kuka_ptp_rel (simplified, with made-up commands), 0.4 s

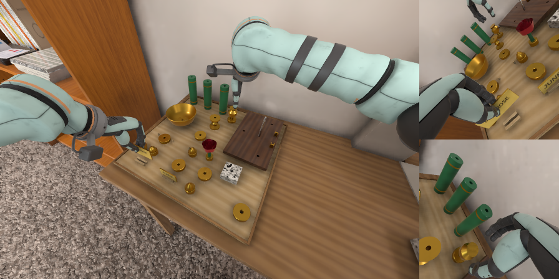R joints 119 45 -74 75 94 -96 95, 738 -81 102, -1 -1 -100, 99 -14 -1, 51, tips 13 7 105, 18 71 105, 4 71 105. L joints 96 85 -57 124 97 -74 61, 571 185 67, 0 0 -100, -88 47 0, 0, tips 13 -35 104, 18 -45 106, 3 -46 106. Torso joints 46. Base. Head 0 21. Camera 317 2 372, 68 0 -74, 0 -100 0

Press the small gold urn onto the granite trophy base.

R: PTP_REL {A1 -0.81, A2 -1.58, A3 -0.54, A4 -1.76, A5 -1.33, A6 0.76, A7 0.50}
L: PTP_REL {A1 13.03, A2 -10.15, A3 -4.10, A4 -7.92, A5 4.72, A6 -12.45, A7 13.39}
